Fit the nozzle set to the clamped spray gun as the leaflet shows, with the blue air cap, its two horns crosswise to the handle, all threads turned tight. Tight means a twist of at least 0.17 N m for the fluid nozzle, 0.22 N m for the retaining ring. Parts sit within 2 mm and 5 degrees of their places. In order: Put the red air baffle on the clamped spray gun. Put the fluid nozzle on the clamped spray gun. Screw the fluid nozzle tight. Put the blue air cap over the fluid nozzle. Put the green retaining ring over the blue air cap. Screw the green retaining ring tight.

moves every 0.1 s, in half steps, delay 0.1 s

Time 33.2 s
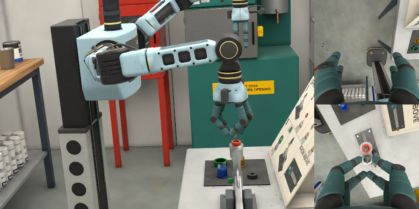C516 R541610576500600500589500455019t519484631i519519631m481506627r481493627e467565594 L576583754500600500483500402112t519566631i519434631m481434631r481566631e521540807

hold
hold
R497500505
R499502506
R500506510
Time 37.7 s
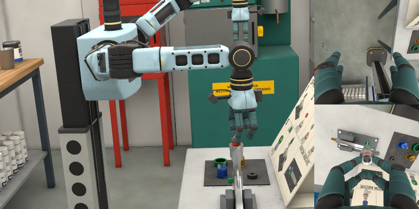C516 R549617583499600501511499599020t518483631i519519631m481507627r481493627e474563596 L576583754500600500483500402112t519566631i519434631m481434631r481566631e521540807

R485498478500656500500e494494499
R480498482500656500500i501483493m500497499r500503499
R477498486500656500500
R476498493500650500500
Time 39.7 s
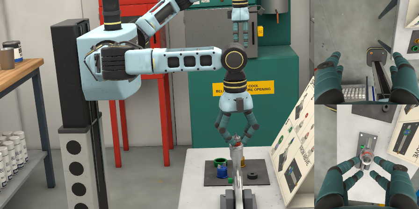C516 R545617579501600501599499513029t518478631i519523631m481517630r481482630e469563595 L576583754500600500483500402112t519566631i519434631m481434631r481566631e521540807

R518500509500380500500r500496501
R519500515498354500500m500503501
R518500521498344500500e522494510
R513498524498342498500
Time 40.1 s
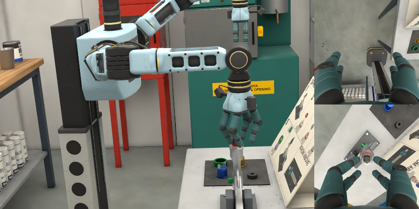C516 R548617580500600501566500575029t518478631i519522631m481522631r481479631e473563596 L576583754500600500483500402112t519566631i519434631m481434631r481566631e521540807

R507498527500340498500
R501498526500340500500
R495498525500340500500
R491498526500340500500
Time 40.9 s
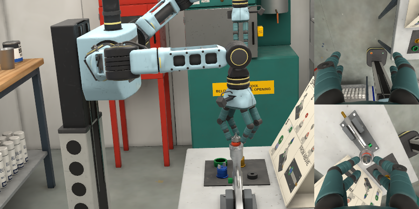C516 R547617587500600500412500548029t518478631i519522631m481522631r481478631e470564595 L576583754500600500483500402112t519566631i519434631m481434631r481566631e521540807

R473498505500340500500
R471498500500342500500
R472500493500342500500
R475498489500340500500e485504495
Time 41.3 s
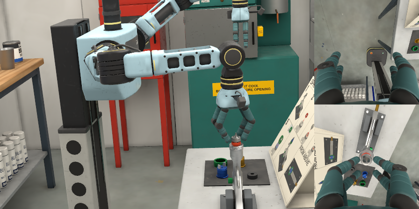C516 R543617588500600499407500462029t518478631i519522631m481522631r481478631e466566593 L576583754500600500483500402112t519566631i519434631m481434631r481566631e521540807

R478498484500340500500e489502496
R484498481500340500500e491500498
R490498480500340500500e496502499
R493498477500340500500e500500500
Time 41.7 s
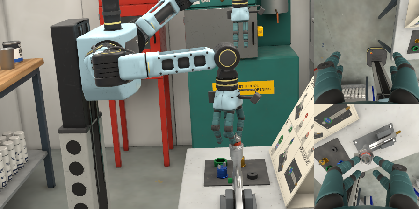C516 R540617584500600500472500404029t518478631i519522631m481522631r481478631e463566593 L576583754500600500483500402112t519566631i519434631m481434631r481566631e522540807

R498498480500366500500t500506500i500494500m500495500r500504501
R500498488500414500500
Rt500506500m500494500
Rt500502499i500498499m500499499r500501499
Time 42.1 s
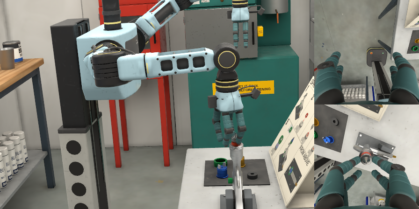C516 R540617582500600500530500405022t518481632i519519632m481518631r481481631e464566593 L576583754500600500483500402112t519566631i519434631m481434631r481566631e522540807

Rt500508497i500489496m500491497r500509497
Rt500513495i500481492m500484493r500517493
R497500505500526500500t500515493i500477490m500480491r500520491
R496498513500574500500t500515494m500485493
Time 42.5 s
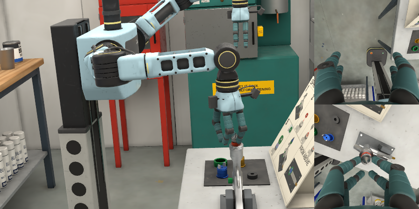C516 R540617582500600500529500404019t519482631i519517631m481506627r481494627e464566593 L576583754500600500483500402112t519566631i519434631m481434631r481566631e522540807

R496498521500620500500i500480491m500493496r500507496
R501498524500646500500t500513495m500494497r500506497
R505498525500656500500i500480492
R511498524500660500500e515490505
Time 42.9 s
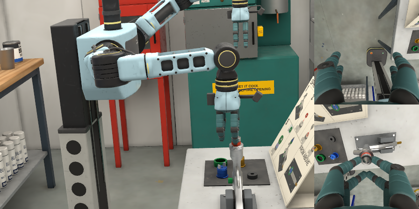C516 R540617585500600500459500409019t518482631i519517631m481506626r481494626e464567593 L576583754500600500483500402112t519566631i519434631m481434631r481566631e522540807

R516498519500660500500e518488507
R519498515500660500500e524488507
R522498510500660500500e528490509
R524498505500660500500e531486510
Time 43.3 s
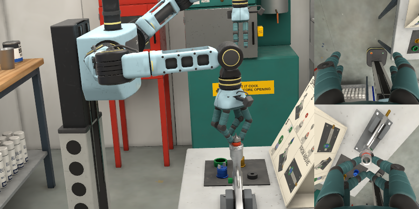C516 R543617588500600500403500475019t518482631i519517631m481506626r481494626e467565594 L576583754500600500483500402112t519566631i519434631m481434631r481566631e522540807

R522498500500660500500
R521498494500660500500
R520498488498660500500
R517498482498660500500
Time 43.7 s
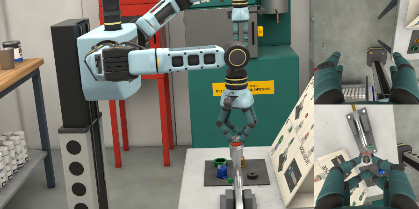C516 R547617587499600501420499560019t518482631i519517631m481506626r481494626e471564595 L576583754500600500483500402112t519566631i519434631m481434631r481566631e521540807

R512498479498660500500
R505498476500660498500
R501498475500660498500e509492504
R495498476500660500500i500479491m500493497r500507497
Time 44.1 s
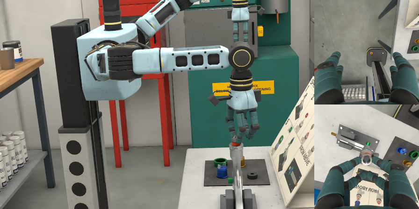C516 R549617583500600501497499600019t518483630i519518631m481506626r481494626e473563596 L576583754500600500483500402112t519566631i519434631m481434631r481566631e521540807

R489498478500660500500
R484498479498660500500
R480498482498660500500
R475498487500660500500
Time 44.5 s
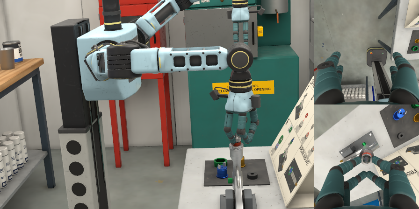C516 R548617580500600500576500565019t518483630i519518631m481506627r481494627e472563595 L576583754500600500483500402112t519566631i519434631m481434631r481566631e521540807

R478498492500634500500
R485498497500586500500
hold
hold
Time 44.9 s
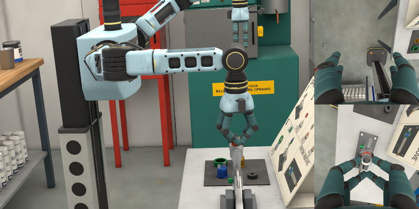C516 R545617579500600500599500511019t518483630i519518631m481506627r481494627e470564595 L575583754500600500483500402112t519566631i519434631m481434631r481566631e521540807

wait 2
Rt500509497i500484494m500496498r500505498
Rt500503499i500495498m500499499r500502499
Rt500499500i500501500m500501500r500499500
Rt500497500i500503500m500503500r500497500
Rt500496500i500504500m500504500r500496500
hold
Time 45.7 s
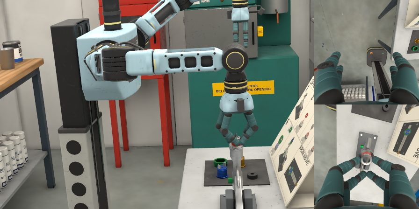C516 R545617578500600500599500511024t518480631i519520631m481508627r481492627e470564595 L576583754500600500483500402112t519566631i519434631m481434631r481566631e521540807

Rt500499500m500506501r500494501
R496498503m500509503r500491503
R498498502500492500500m500509503r500490503
R505498503500452500500m500508503r500492503e513492505
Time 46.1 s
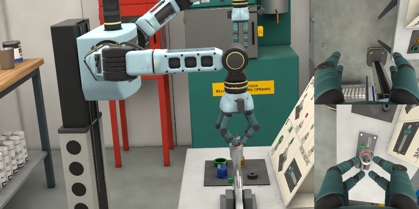C516 R545617578500600500599500511028t518478631i519522631m481515628r481485628e470564595 L576583754500600500483500402112t519566631i519434631m481434631r481566631e521540807

R512498508500402500500t500499500m500506502r500494502
R517498513500364500500
R518498519500348500500
R515498522500342500500
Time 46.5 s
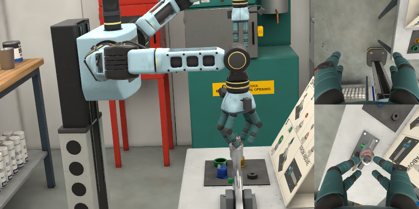C516 R547617579500600500581500559029t518477631i519522631m481521631r481479631e472563596 L576583754500600500483500402112t519566631i519434631m481434631r481566631e521540807

R511498524500340500500e511498506
R505498525500340500500e507494505
R499498527500340498500
R493498528500340500500
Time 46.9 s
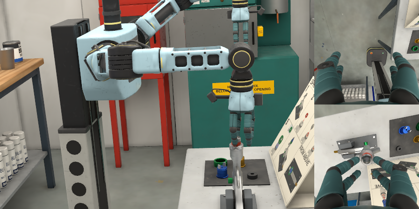C516 R549617583500600500505500600029t518477631i519522631m481522631r481478631e473563596 L576583754500600500483500402112t519566631i519434631m481434631r481566631e521540807

R487498525500340500500
R482498524500340500500
R479498518500340500500
R476498513500342500500
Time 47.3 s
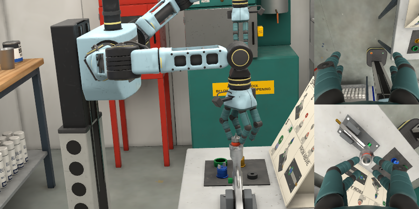C516 R548617587499600500425500566029t518477631i519522631m481522631r481478631e471564595 L576583754500600500483500402112t519566631i519434631m481434631r481566631e521540807

R473498509500342500500e476506493
R472498504500340500500e474504493
R473498497500340500500e478502494
R474498491500340500500
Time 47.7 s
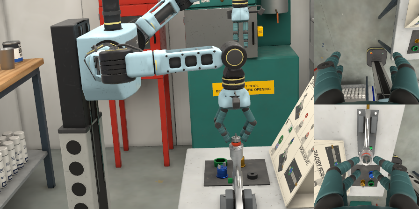C516 R544617588500600499401500483029t518477631i519522631m481522631r481478631e467565594 L576583754500600500483500402112t519566631i519434631m481434631r481566631e521540807

R477498486500340500500
R482498483500340500500
R486498480500340500500
R491498477500340500500
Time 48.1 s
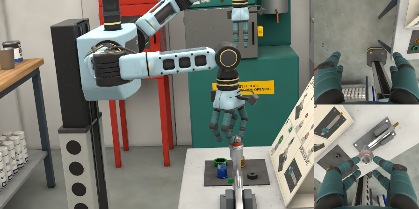C516 R540617585500600500461500408029t518477631i519522631m481522631r481478631e464567593 L575583754500600500483500402112t519566631i519434631m481434631r481566631e521540807

R495500476500348500500t500504500i500495500m500496500r500505500e504496501
R499498484500390500500
R500498492500438500500t500504500i500495500m500496500
Rt500499500i500496500m500496500r500504500
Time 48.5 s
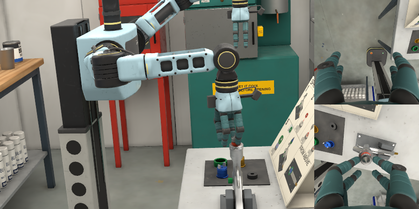C516 R540617582500600500526500403023t518480631i519519631m481519631r481482631e464566593 L576583754500600500483500402112t519566631i519434631m481434631r481566631e521540807

Rt500505499i500492498m500493498r500507498
Rt500512496i500481492m500483493r500518493
R497498505500508500500t500514495i500480491m500482492r500518492
R496498511500550500500t500514495i500479491r500515493
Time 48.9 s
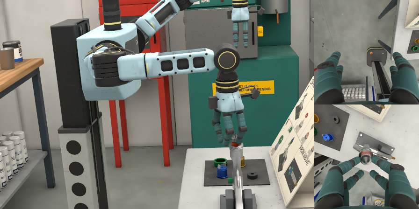C516 R540617582500600500531500405020t518481631i519517631m481509628r481492628e464566593 L576583754500600500483500402112t519566631i519434631m481434631r481566631e522540807

R496498519500598500500i500481492m500492497r500507497
R499498525500636500500t500512496i500482493m500494498
R504498528500652500500t500513496i500480492m500492497r500508497
R509498525500658500500t500514495i500478491m500491496r500509496
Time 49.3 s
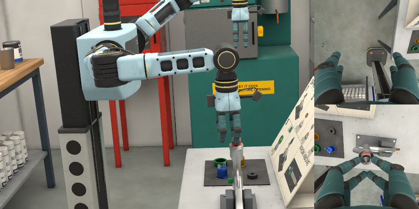C516 R540618584500600500480500402019t518482630i519517631m481506627r481494627e464567593 L575583754500600500483500402112t519566631i519434631m481434631r481566631e522540807

R515498522500660500500t501515495i500477490m500489495r500511495e522486506
R520498518500660500500t501516494i500476489m500489494r500511494e524486507
R523498514500660500500t501515495i500477490m500490495r500510495e528486509
R524498507500660500500t500514495i500478490m500491495r500509495e528490509
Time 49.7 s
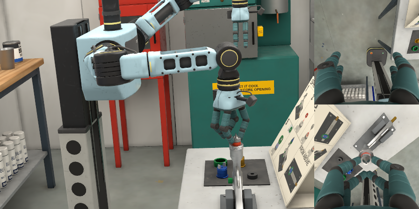C516 R542618588500600500411500454019t518482630i519517631m481506627r481495627e466565594 L575583754500600500483500402112t519566631i519434631m481434631r481566631e522540807

R524498499500660500500t500513495i500479491m500493496r500508496e533488510
R524498495500660500500t500512496i500480492m500493497r500507497
R522498489498660500500i500481492m500494497r500506497
R519498484498660500500t500511496
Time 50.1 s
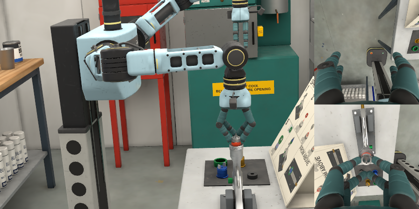C516 R547617588499600501409499541019t518482631i519517631m481506627r481495627e471564595 L576583754500600500483500402112t519566631i519434631m481434631r481566631e521540807

R514498479498660500500m500494497
R507498476500660500500i500481492r500505497
R503498475500660498500
R497498474498660500500e507492505
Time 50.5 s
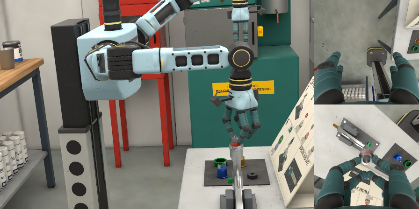C516 R549618585499600501475499597019t518482630i519517631m481506627r481494627e473564596 L576583754500600500483500402112t519566631i519434631m481434631r481566631e521540807

R491498475498660500500
R485498478498660500500
R480498482500660500500
R476498484500660500500t501511496i500480492r500507497
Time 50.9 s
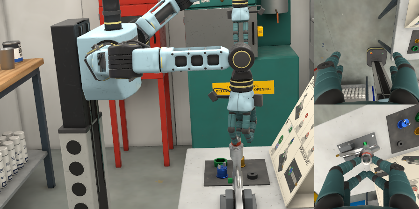C516 R549618580500600500560500580019t518482630i519517631m481506627r481494627e473563596 L576583754500600500483500402112t519566631i519434631m481434631r481566631e521540807

R475498489500652500500
R479498496500610500500
R486498501500562500500
hold
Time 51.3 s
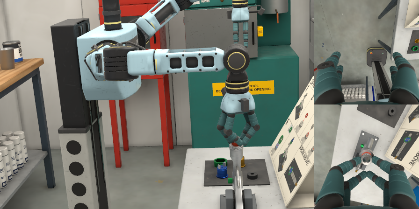C516 R545618578500600500599500516019t519482630i519518631m481506627r481494627e470564595 L576583754500600500483500402112t519566631i519434631m481434631r481566631e521540807

hold
hold
hold
Rt500505499i500490497m500497499r500503499
Rt500499500i500499500m500499500r500500499
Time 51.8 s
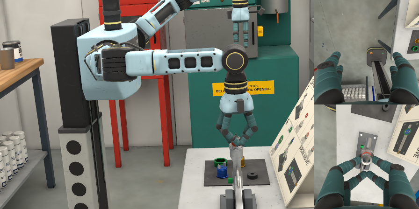C516 R545618578500600500599500510022t518481631i519519632m481507628r481493628e469564594 L576583754500600500483500402112t519566631i519434631m481434631r481566631e521540807

Rt500498500i500502500m500502500r500498500
Rt500496500i500504500m500504500r500496500
R498498502t500496500m500505500r500496500
Rt500497500
Rt500501500i500502500m500506501r500493501
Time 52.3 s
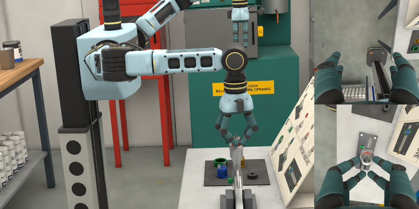C516 R545618579500600500599500511028t518477631i519522632m481511628r481490628e470564595 L575583754500600500483500402112t519566631i519434631m481434631r481566631e521540807

Rt500501500i500501499m500508502r500491502
R502498502500474500500m500509503r500491503e507494505
R509498504500428500500t500499500r500493502
R516498509498382500500m500505502r500495502
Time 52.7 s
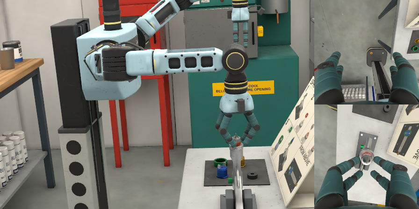C516 R546618578500600501597500523028t518478631i519523631m481519630r481481630e470563595 L575583754500600500483500402112t519566631i519434631m481434631r481566631e521540807

R517498515498356500500m500503501
R516498519498346500500e520496508
R511498524500342500500e513498505
R507498527500342500500m500501500r500499500e509496504
